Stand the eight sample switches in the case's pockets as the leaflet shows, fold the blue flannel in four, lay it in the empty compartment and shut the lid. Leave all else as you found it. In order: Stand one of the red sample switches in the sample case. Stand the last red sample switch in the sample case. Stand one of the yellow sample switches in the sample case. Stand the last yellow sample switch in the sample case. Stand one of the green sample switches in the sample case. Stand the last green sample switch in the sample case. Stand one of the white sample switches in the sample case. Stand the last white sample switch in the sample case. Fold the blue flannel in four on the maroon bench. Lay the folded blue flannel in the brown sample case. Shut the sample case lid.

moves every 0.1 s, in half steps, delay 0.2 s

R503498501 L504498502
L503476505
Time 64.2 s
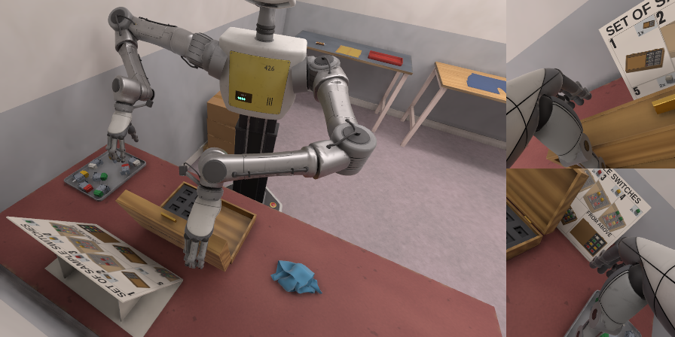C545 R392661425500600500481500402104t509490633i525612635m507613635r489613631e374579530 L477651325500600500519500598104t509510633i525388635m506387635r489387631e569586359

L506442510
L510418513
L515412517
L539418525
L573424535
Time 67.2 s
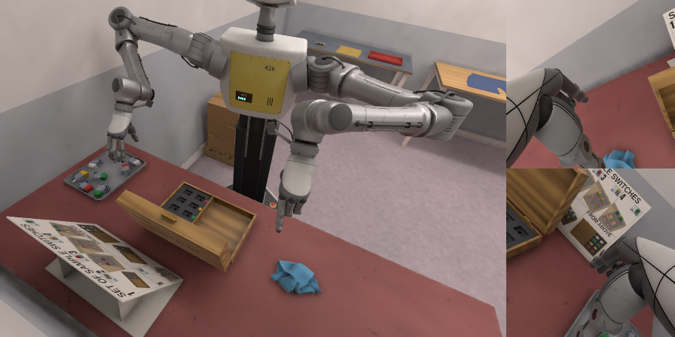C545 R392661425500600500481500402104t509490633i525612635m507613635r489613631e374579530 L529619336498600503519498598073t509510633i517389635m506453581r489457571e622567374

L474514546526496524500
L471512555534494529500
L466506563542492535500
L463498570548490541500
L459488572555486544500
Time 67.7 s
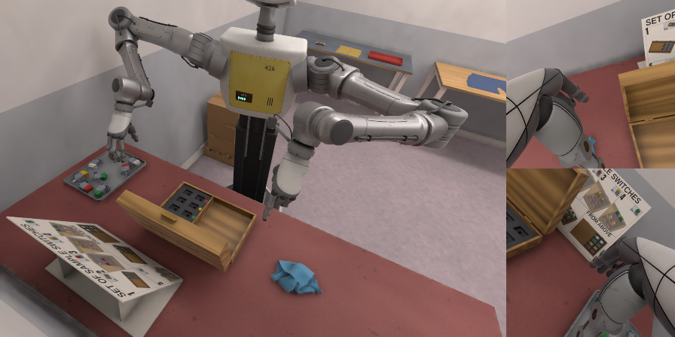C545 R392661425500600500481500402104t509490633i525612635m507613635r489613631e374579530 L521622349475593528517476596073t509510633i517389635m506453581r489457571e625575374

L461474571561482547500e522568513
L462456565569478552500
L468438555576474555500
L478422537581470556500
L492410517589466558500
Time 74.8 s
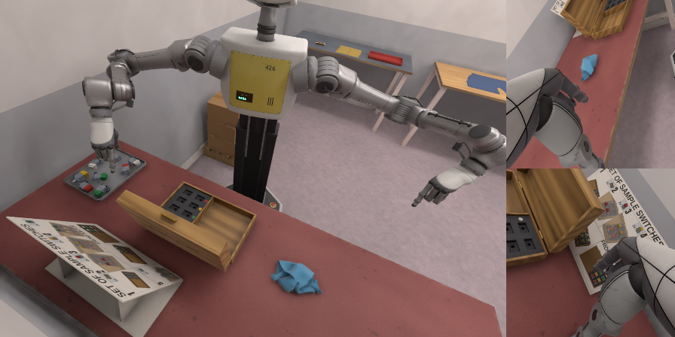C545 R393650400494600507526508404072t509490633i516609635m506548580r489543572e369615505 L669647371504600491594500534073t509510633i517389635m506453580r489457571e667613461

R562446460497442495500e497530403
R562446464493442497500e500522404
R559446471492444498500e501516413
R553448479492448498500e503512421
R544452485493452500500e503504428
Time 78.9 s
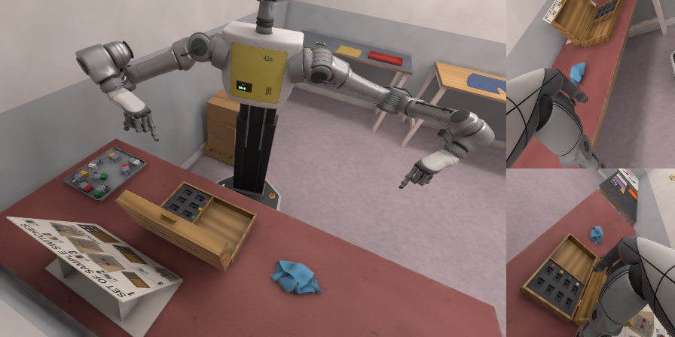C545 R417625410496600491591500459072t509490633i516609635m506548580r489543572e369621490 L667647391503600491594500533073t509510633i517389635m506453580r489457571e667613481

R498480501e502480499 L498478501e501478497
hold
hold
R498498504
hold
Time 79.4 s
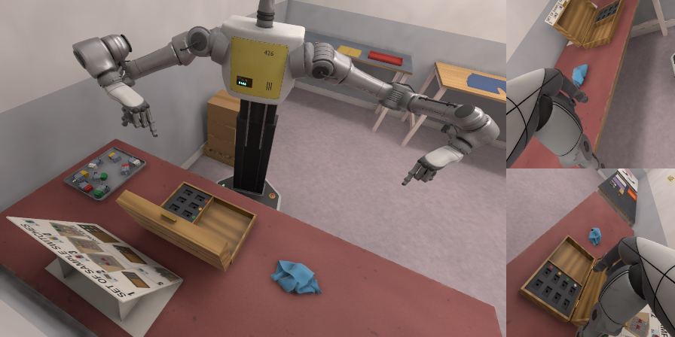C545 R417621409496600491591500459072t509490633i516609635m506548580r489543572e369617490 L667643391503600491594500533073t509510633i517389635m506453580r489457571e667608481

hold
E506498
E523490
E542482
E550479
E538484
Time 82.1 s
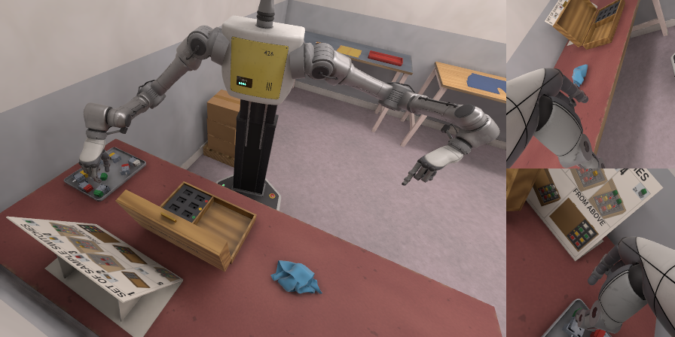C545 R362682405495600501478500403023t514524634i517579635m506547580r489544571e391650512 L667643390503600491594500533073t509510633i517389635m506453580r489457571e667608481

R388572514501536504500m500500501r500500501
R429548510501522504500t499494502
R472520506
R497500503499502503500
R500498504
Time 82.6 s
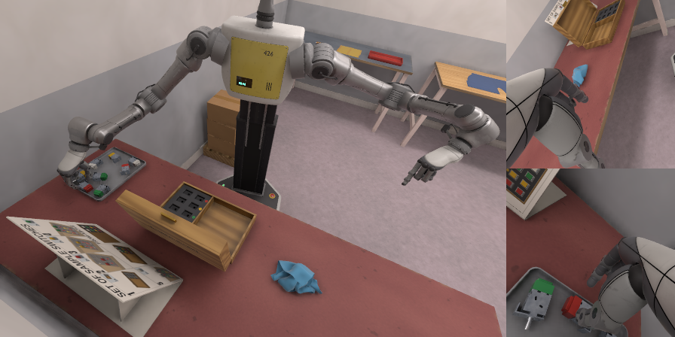C545 R341696406495600504455501410021t514524634i517576635m507547580r489544571e392652506 L666642390504600491594500533073t509510633i517389635m506453580r489457571e667608481

R499500503
R499512509499500503500
R501524515
R501528515
R501522508
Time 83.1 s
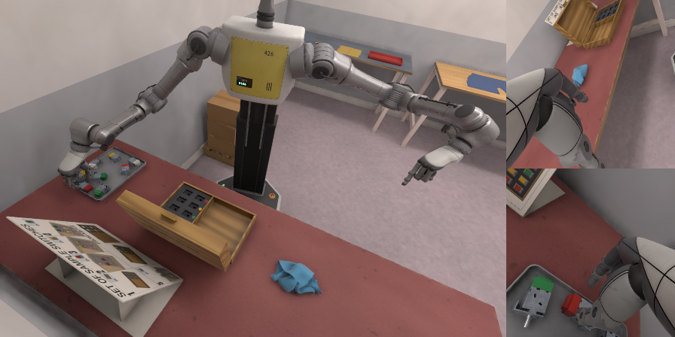C545 R341698408493600503455500411021t514525634i517576635m507547580r489544571e394653507 L667643390503600491594500533073t509510633i517389635m506453580r489457571e667608481

R500512504
hold
L499498503
Rt500503500i499499500
R501500502t501506500i499496500
Rt501506500i500495500
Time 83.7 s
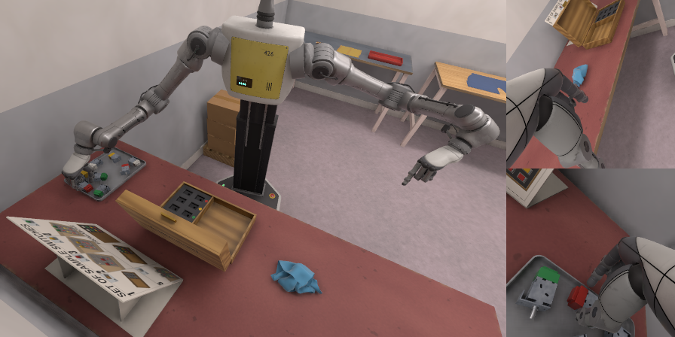C545 R341701409493600503455499411020t514525634i517576635m507547580r489544571e395654508 L667643391503600491594500533073t509510633i517389635m506453580r489457571e667608481

Rt501505500i500495500
Rt501504500i500495500
Rt500500499i500499500
Rt500501500i500498500m500500499r500500499
Rt500501500
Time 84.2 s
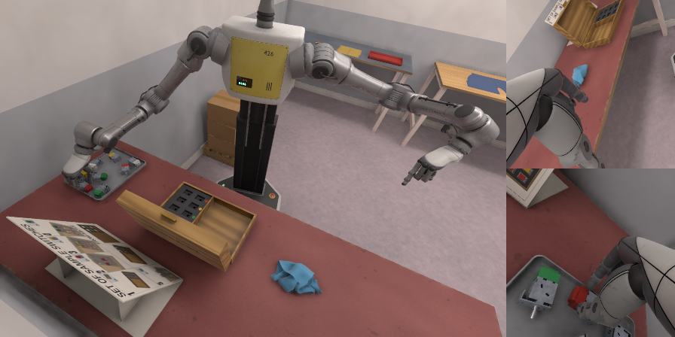C545 R341701409493600503455499411010t516533634i517570636m507547580r489544571e395654508 L667643391503600491594500533073t509510633i517389635m506453580r489457571e667608481

Rm500500499r500500499
R508500510i500498500m500500499r500500499
R515500518t500502500
R521500522i500498499
R520500520i500498499
R512500515t500498500i500501500
Rt499494500i500505500m500500501r500500501
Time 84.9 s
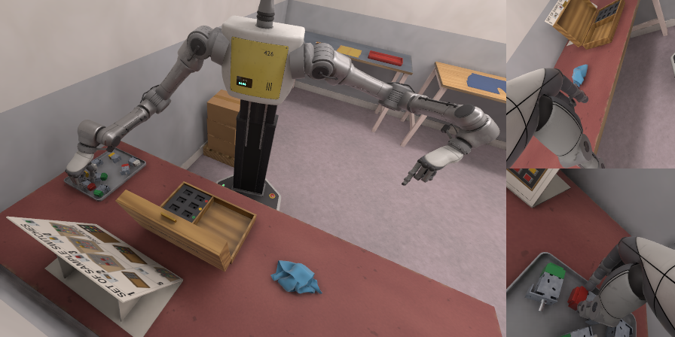C545 R344701412493600503455499411007t516534634i517568635m507547578r489544570e397655512 L667643391503600491594500533073t509510633i517389635m506453580r489457571e667608481

R499500503t499491500i500508500m500500502r500500502
Ri499507500
Ri499506501
hold
Ri499500500
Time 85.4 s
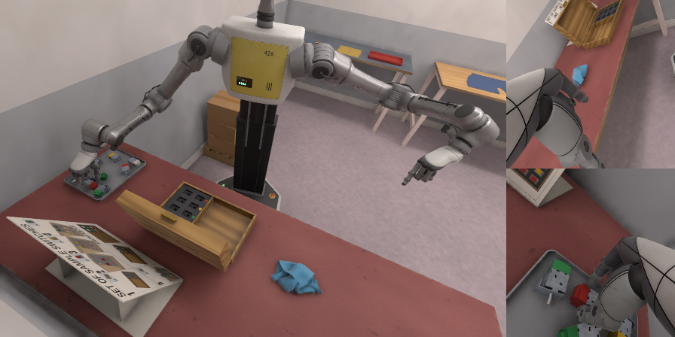C545 R345701413493600503455499411019t515526634i516576635m507547580r489544571e397655513 L667643391503600491594500533073t509510633i517389635m506453580r489457571e667608481

Ri500499500
hold
Ri500499500
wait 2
R497518499500498500500t500498500i500502500
R495534498500496500500t500502500i500496500
R495528498t501505500i500493500
hold
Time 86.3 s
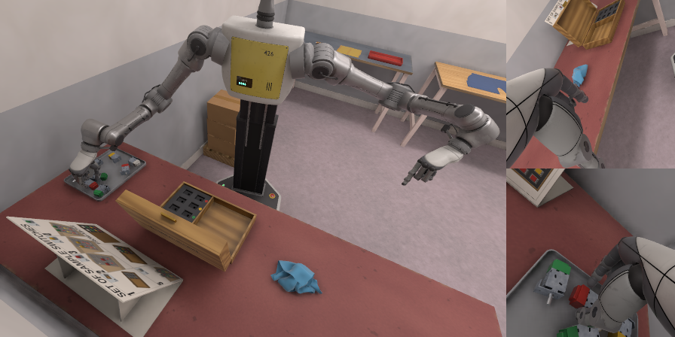C545 R345703413493600503456500410021t514525634i516577636m507547580r489544572e397656512 L667643391503600491594500533073t509510633i517389635m506453580r489457571e667608481

Rt501505500i501494499
Rt500501500i500496499r500500499
Rm500500499
R501496502m500500498r500500498
R501476502t500502499
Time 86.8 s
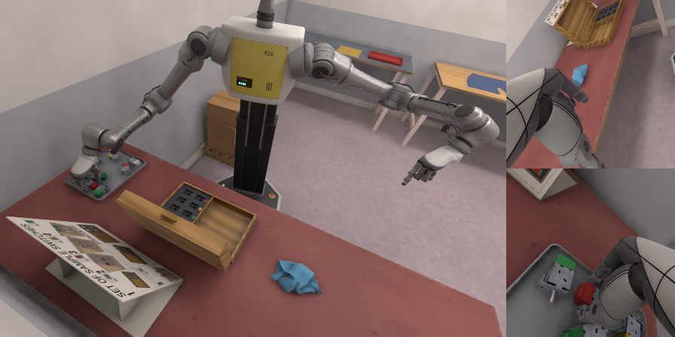C545 R345706412493600503457500410015t515528635i516571636m507547580r489544571e398656512 L667643391503600491594500533073t509510633i517389635m506453580r489457571e667608481

R499454503e493494503
R499440503
R501440502
R505438502500498500500
R513436501500494500500
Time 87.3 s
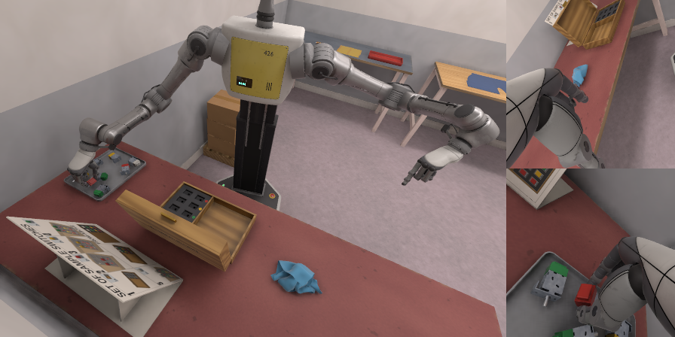C545 R345696412493600503457499410015t515527634i516570636m507547578r489544569e395654513 L667643391503600491594500533073t509510633i517389635m506453580r489457571e667608481

R533428503499484498500
R556420502499472498500
R582418501500460500500
R604424498502450499500
R618436496501444497500
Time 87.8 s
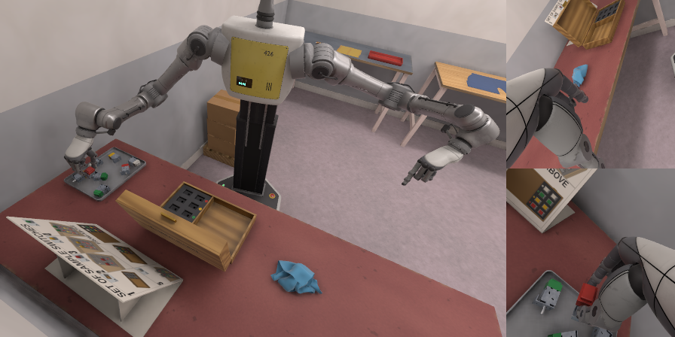C545 R353678412492600501470499405015t515527634i516570636m507547578r489544569e389648518 L667643391503600491594500533073t509510633i517389635m506453580r489457571e667608481

R624446494500440496500
R628460493500438496500
R631472491502438495500e482482481
R635484490502438495500e486490469
R634494488502438495500e489496459
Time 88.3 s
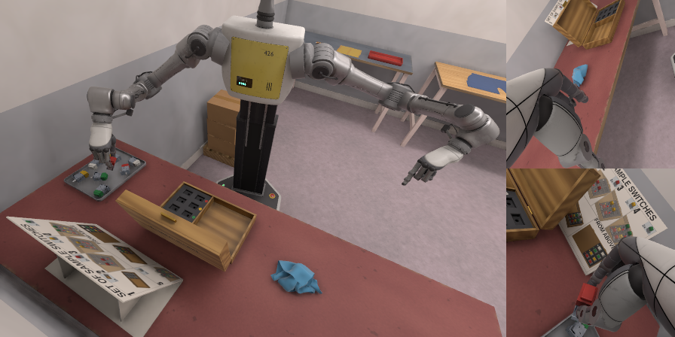C545 R385664411492600498520500402015t515527634i516570636m507547578r489544569e383640519 L667643391503600491594500533073t509510633i517389635m506453580r489457571e667608481

R634508488502440495500e496504450
R634516486502442493500e504512441
R632528487502444493500e512520436
R628538488502446495500e519526431
R626546489502450495500e528530427
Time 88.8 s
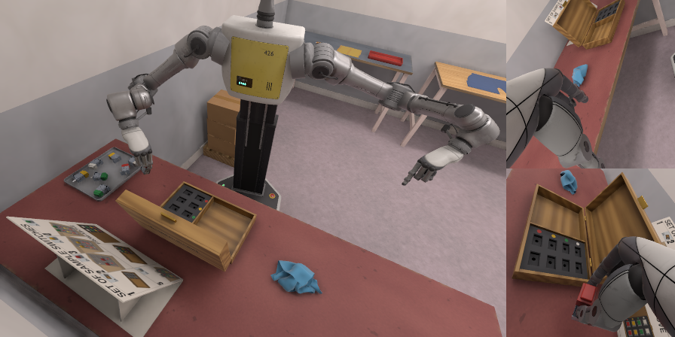C545 R420666409496600497567501426015t515527634i516570636m507547578r489544569e383642506 L667643391504600491594500533073t509510633i517389635m506453580r489457571e667608481

R618554490504454494500e536534431
R585570494503468497500
R546578498501482497500
R517554500
hold
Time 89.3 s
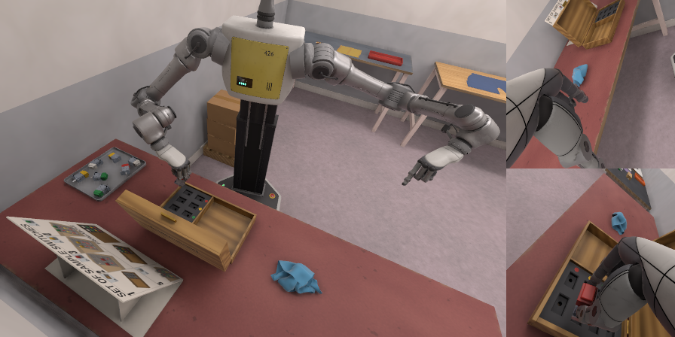C545 R447681407498600500590501455015t515527634i516570636m507547578r489544569e391650493 L667643390503600491594500533073t509510633i517389635m506453580r489457571e667608481

hold
R499498503
hold
R501500504507500495500
R503502507515500490500
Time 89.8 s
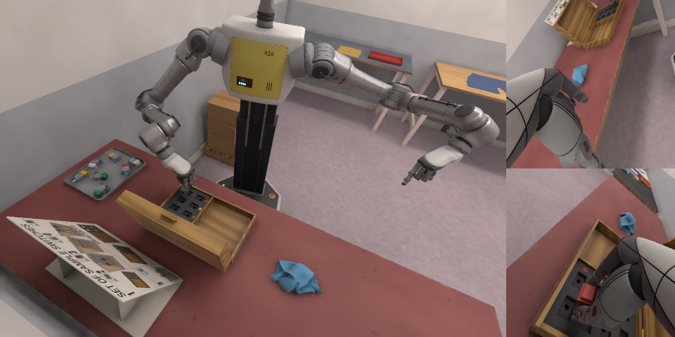C545 R448685406499600500590500457015t515527634i516570636m507547578r489544569e392651494 L667643391503600491594500533073t509510633i517389635m506453580r489457571e667608481

R503504507521500488500
R502504506521498488500
R501500504
R500498504506500498500
hold
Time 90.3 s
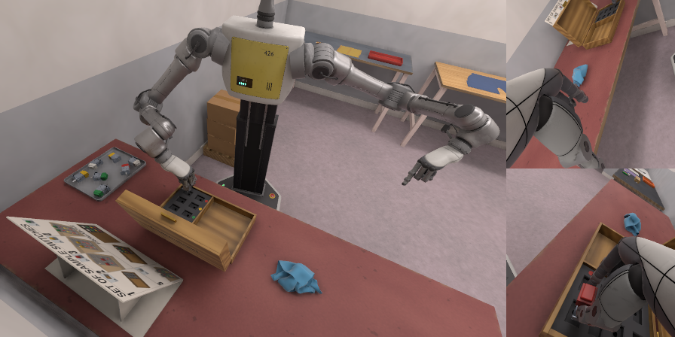C545 R450686408507599514591499458015t515527634i516570636m507547578r489544569e392650489 L667643390503600491594500533073t509510633i517389635m506453580r489457571e667608481

hold
R497510499
R497520497
R497522497
R496520500
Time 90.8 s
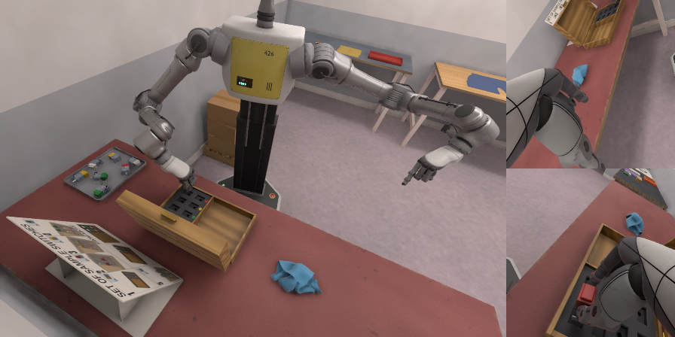C545 R450688408508599515590500457015t515527634i516570636m507547578r489544569e392650489 L667643391503600491594500533073t509510633i517389635m506453580r489457571e667608481

R494514496
R492510490
R495504491
hold
hold
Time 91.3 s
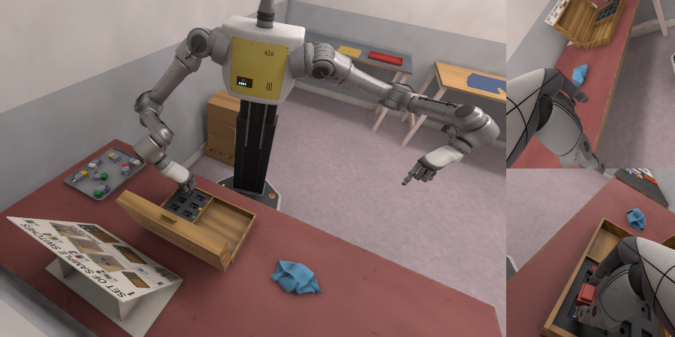C545 R449692406508599515590500457015t515528634i516570636m507547578r489544569e393650488 L667643391503600491594500533073t509510633i517389635m506453580r489457571e667608481

hold
R504488509
R507480514
R506482511e504504505
R502492506e505506502
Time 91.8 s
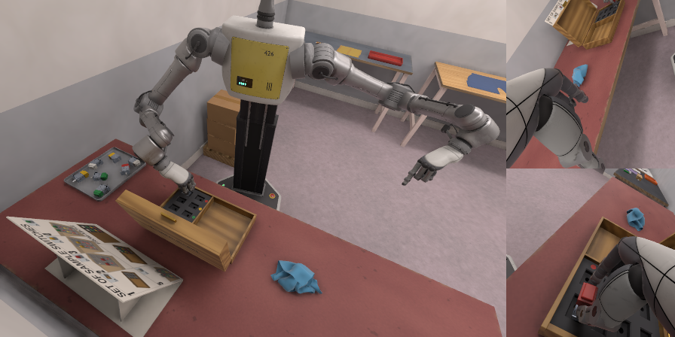C545 R449691407507599515591500457015t515528634i516570636m507547578r489544569e393650489 L667643391503600491594500533073t509510633i517389635m506453580r489457571e667608481

hold
R499500503500500500500
R498500501502500499500
R497502497511500494500
R495504493518500491500
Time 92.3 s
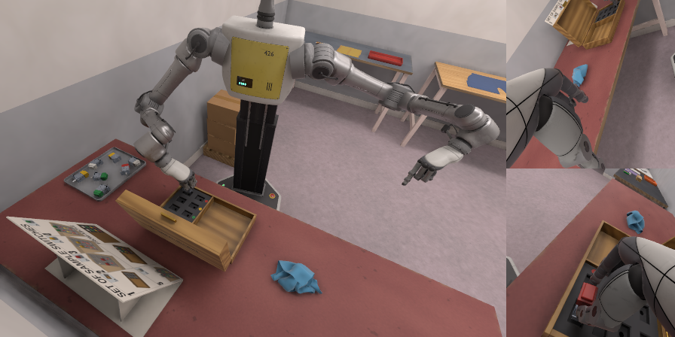C545 R450689407507599515590500457015t515527634i516570636m507547578r489544569e393651489 L667643391503600491594500533073t509510633i517389635m506453580r489457571e667608481

R495510493514502493500
R497516499
R497518499502500499500
R494516496
hold
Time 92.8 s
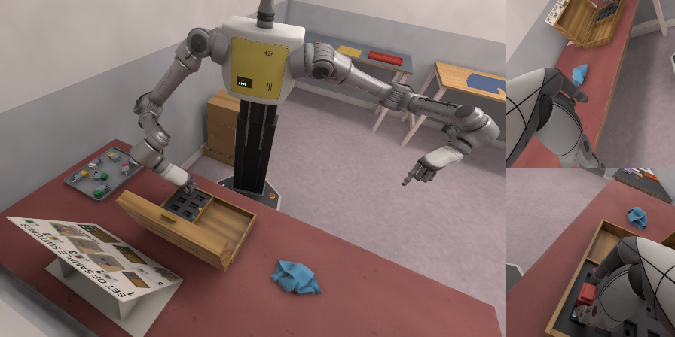C545 R450692406512596525590500457015t515527634i516570636m507547578r489544569e394651485 L667643390503600491594500533073t509510633i517389635m506453580r489457571e667608481

R497502499
hold
hold
R499502503
R499506503t500502500i500499500m500500499
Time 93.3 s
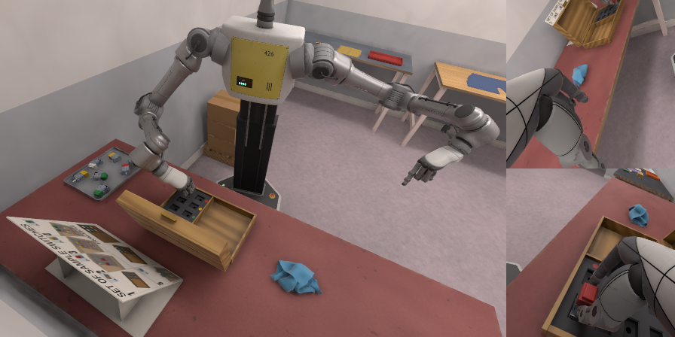C545 R449694405512596525590500457015t515527634i516570636m507547578r489544569e395651484 L667643390503600491594500533073t509510633i517389635m506453580r489457571e667608481

Rt500501500m500500499
Rt500499500i500501500m500500501
Rm500500501
Rt500499500i500501500
R499500503t500499500i500502500
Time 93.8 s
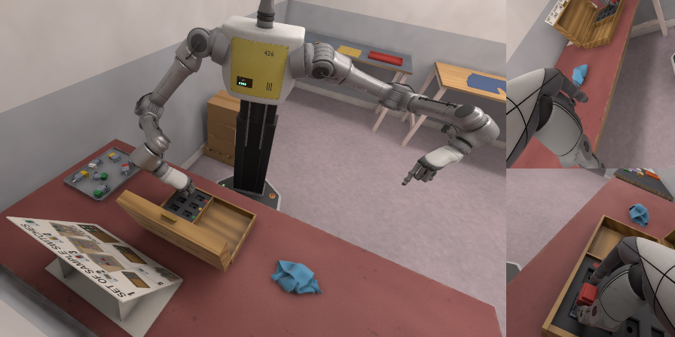C545 R449695405512596525590500457016t515527634i516571636m507547579r489544569e395651484 L667643391503600491594500533073t509510633i517389635m506453580r489457571e667608481

Rt500497500i500504500
hold
Ri500503500
Rt500501500i500502500m500500501r500500501
hold
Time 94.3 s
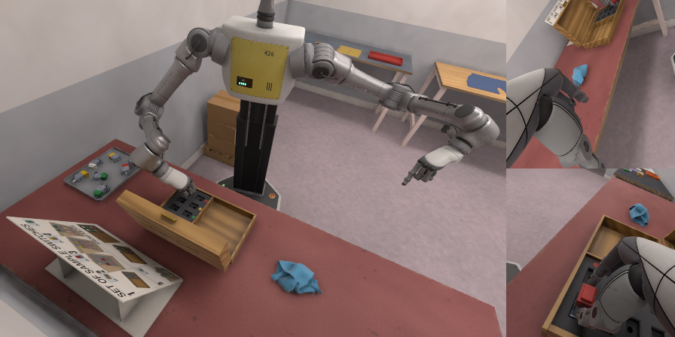C545 R449695405512596525590500457021t514524634i516575636m507547579r489544569e395651484 L667643391503600491594500533073t509510633i517389635m506453580r489457571e667608481

Rr500500502
Rr500500501
R498496501
R499488503
R501444504
R508396505
R526372505
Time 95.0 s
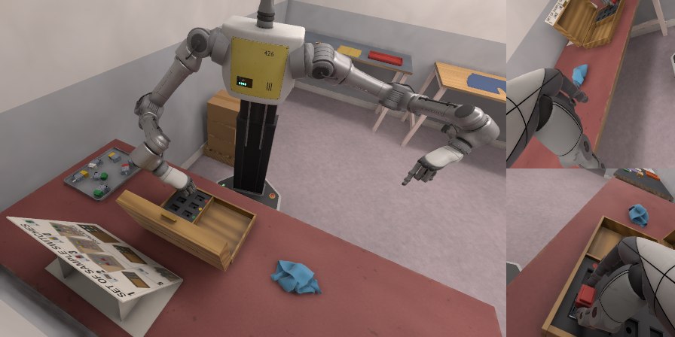C545 R449691405512596525590500457021t514525634i517576636m507547580r489544571e394650484 L667643390503600491594500533073t509510633i517389635m506453580r489457571e667608481

R544372509
R555376509499500496500e496480455
R562380511497498493500e505486451
R568386511494498485500
R576394510490496478500
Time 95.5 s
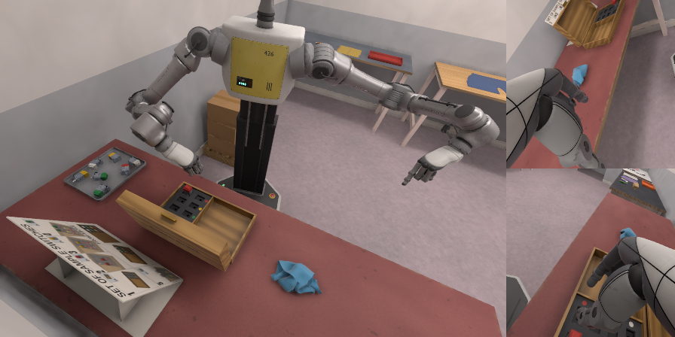C545 R461659407513596523590498457021t514525634i517576636m507547580r489544571e391644475 L667643391503600491594500533073t509510633i517389635m506453580r489457571e667608481

R585402511484494468500
R592408511479494461500
R593412510476494458500e557542481
R595414509474494454500e570548480
R597416509474492452500e578550481
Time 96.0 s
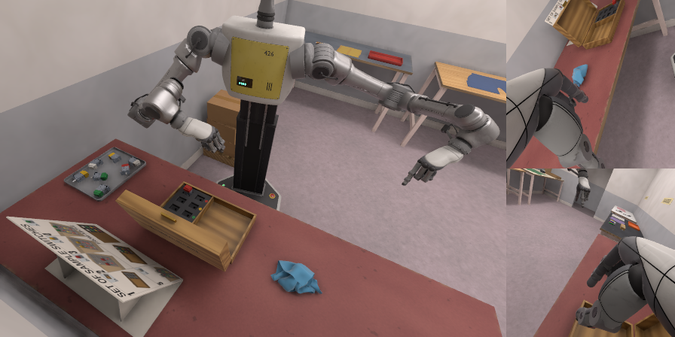C545 R484634409538592510588468464021t514525634i516576636m507547580r489544571e399647466 L667643391503600491594500533073t509510633i517389635m506453580r489457571e667608481

R597416509474492452500e585548481
R597416509472492453500e595546480
R597418509472494453500
R599420508474494452500
R599418508474494452500e595528480
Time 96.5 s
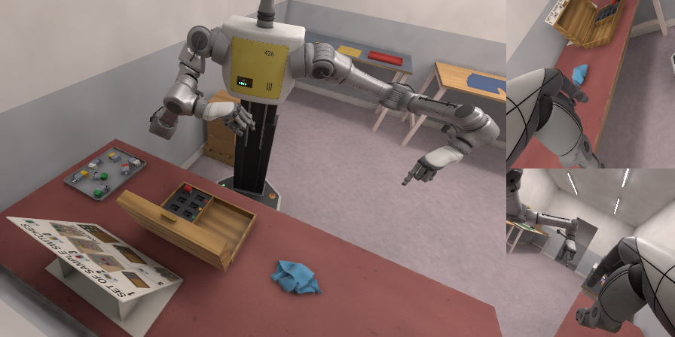C545 R511611410571570495568429481021t514525634i516576636m507547580r489544571e421659461 L667643391503600491594500533073t509510633i517389635m506453580r489457571e667608481

R599418508472494453500e555504469
R598418506472494455500e527484458
R598420506474494454500e526476450
R592424506476494458500e525468442
R560452505483496472500e516476458
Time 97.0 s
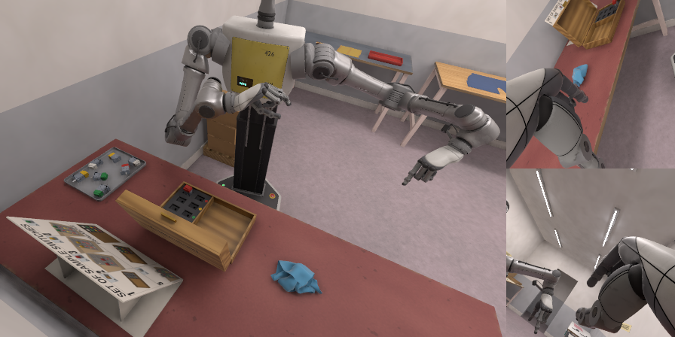C545 R537589411593535488536407504021t514525634i516576636m507547580r489544571e435658452 L667643391504600491594500533073t509510633i517389635m506453580r489457571e667608481

R523480504493500488500e507490485
Re502502499
hold
hold
hold
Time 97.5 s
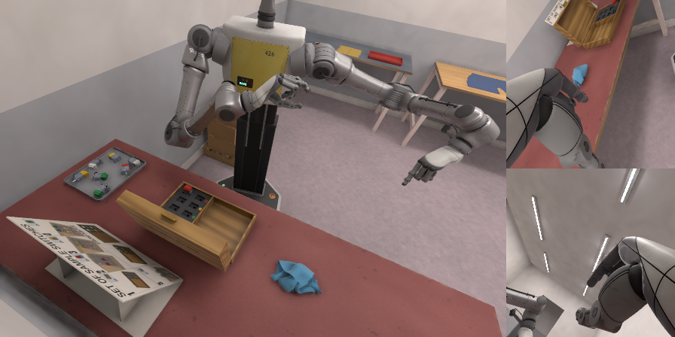C545 R545583412597523487524404510021t514525634i516576636m507547580r489544571e436655447 L667643391503600491594500533073t509510633i517389635m506453580r489457571e667608482

R503498507497498499500
R510492520495492498500e476474477
R516488537492484496500e451446454
R518488542492482496500e432418438
R516492537494484496500e420392429
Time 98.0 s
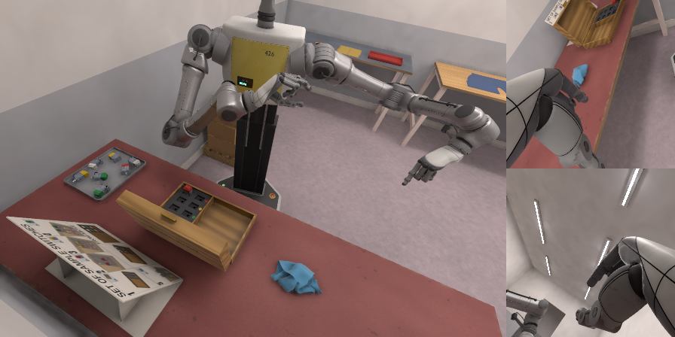C545 R548581416597521492522404515021t514525634i516576636m507547580r489544571e432650442 L667643391503600491594500533073t509510633i517389635m506453580r489457571e667608482

R508498521499490498500e414368430
R499504496505500502500e417358439
R489508476508510504500e432366455
R481508467506516504500e447384473
R479506467506518504500e460410485
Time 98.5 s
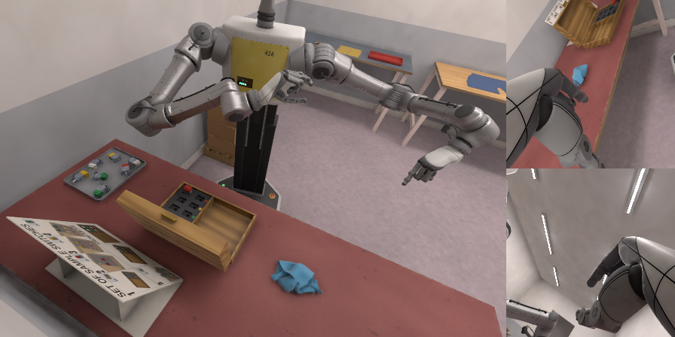C545 R549582417598520496521403515021t514525634i516576636m507547580r489544571e411618427 L667643390503600491594500533073t509510633i517389635m506453580r489457571e667608482

R485502478504514505500e478444491
R493500492e492476495
Re501492497
Re502500499
Re502500499
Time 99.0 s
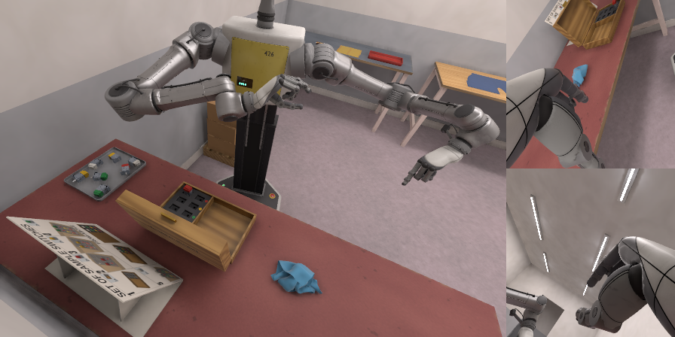C545 R546583412597523488524403509021t514525634i516576636m507547580r489544571e405606425 L667643391503600491594500533073t509510633i517389635m506453580r489457571e667608482

hold
hold
L499496503
R499488503e504492499 L499486503e500490496
R499472503e504476499 L499470503e500474496
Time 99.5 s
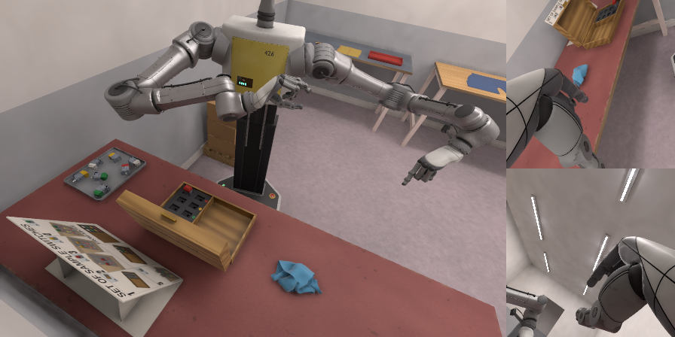C545 R546583412596523488524403510021t514525634i516576636m507547580r489544571e405605425 L667643391503600491594500533073t509510633i517389635m506453580r489457571e667608482

R497456503e501458497 L497456503e500460496
R498446505e500444496 L497444503e500454496
R498444505e502444495 L497444503e500452496
R500450504e503454497 L499450503e500452496
R499454503e504460499 L499454503e500456496
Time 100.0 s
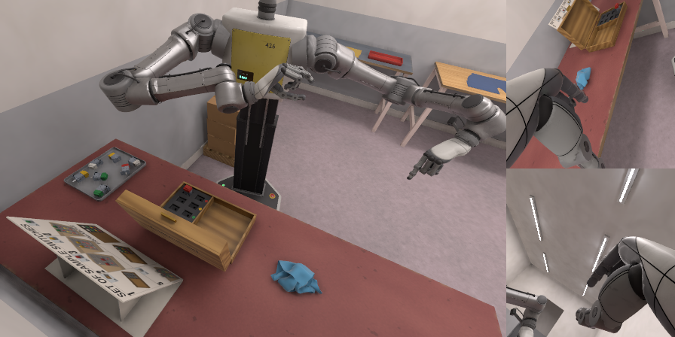C545 R546572412596523488524403510021t514525634i516576636m507547580r489544571e405593424 L667631390503600491594500533073t509510633i517389635m506453580r489457571e667599481

R499456503e504462499 L499456503e500458496
R497462503e503468501 L499460503e499460496
R498474505e505486507 L497474503e497468497
Re504502505 L497488503
Re504508500
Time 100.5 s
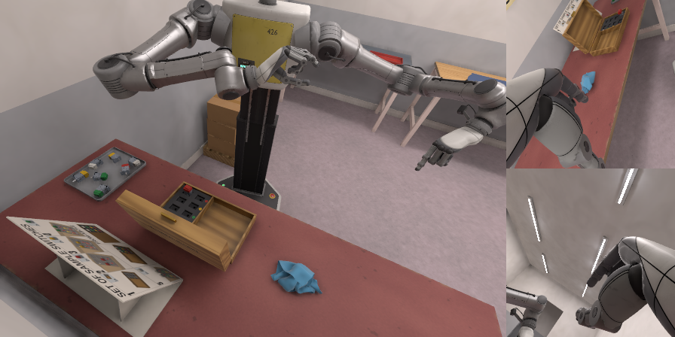C545 R546562412596523488525404510021t514525634i516576636m507547580r489544571e405584424 L667622390503600491594500533073t509510633i517389635m506453580r489457571e667588481

Re501502497
hold
hold
hold
R494502502
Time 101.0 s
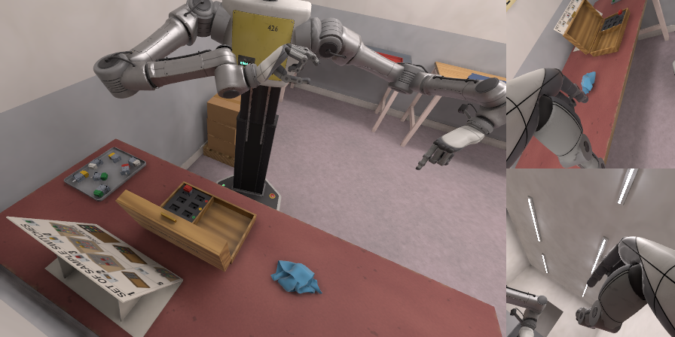C545 R546562412596523488524404510021t514525634i516576636m507547580r489544571e405584424 L667622390503600491594500533073t509510633i517389635m506453580r489457571e666588481

R493508498502500499500
R490514495506502498500
R485522493510502498500
R479530489512504498500
R474538486514504497500e496574542
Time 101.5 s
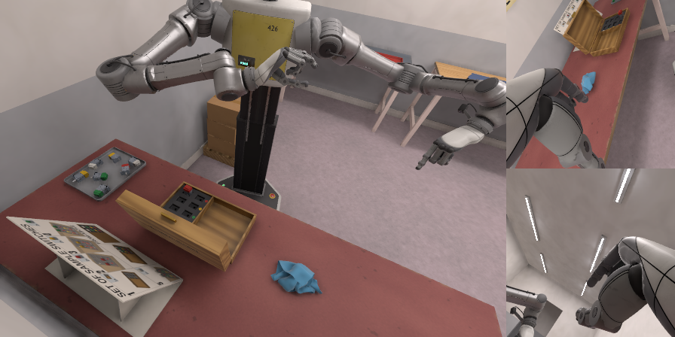C545 R545566410597523488524403506021t514525634i516576636m507547580r489544571e404590427 L667622390503600491594500533073t509510633i517389635m506453580r489457571e666588481

R469548486516504496500e497586555
R465556485518506497500e499590565
R461566487523508498500e499592573
R457574488525508497500e500594585
R452584492525508497500e502592597
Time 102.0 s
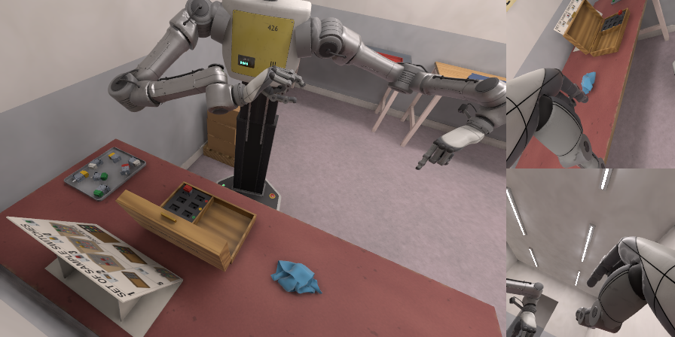C545 R537579405596523487522403489021t514525634i516576636m507547580r489544571e402611442 L667622390503600491594500533073t509510633i517389635m506453580r489457571e666588481

R448592498527508498500e506588609
R444602504529510498500e511584620
R443608513532510499500e514574629
R443614524532510499500e519564636
R442618532532510501500e523554641
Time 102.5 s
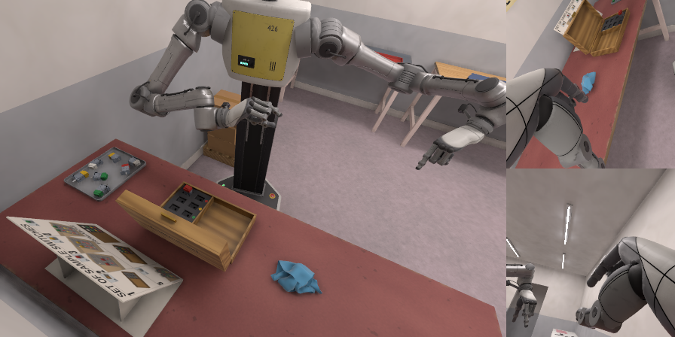C545 R523605404596525485519409463021t514525634i516576636m507547580r489544571e403633473 L667622390503600491594500533073t509510633i517389635m506453580r489457571e666588481

R443622543534510500500e526542644
R443620553535510502500e528528643
R445616565535508502500e531516640
R449612575535508502500e533506635
R455604581532506501500e533496629
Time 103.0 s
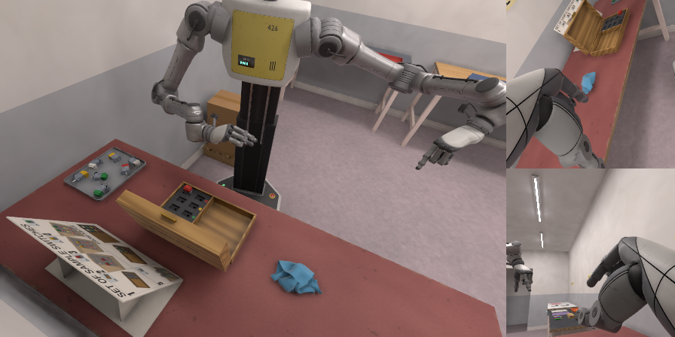C545 R509636416594531486515425436021t514525634i516576636m507547580r489544571e410643511 L667622390503600491594500533073t509510633i517389635m506453580r489457571e666588481

R459594584532506501500e533488618
R464584586530504501500e532482608
R468574585529504502500e529478596
R473562581524502502500e527474584
R478550572522502500500e523474568
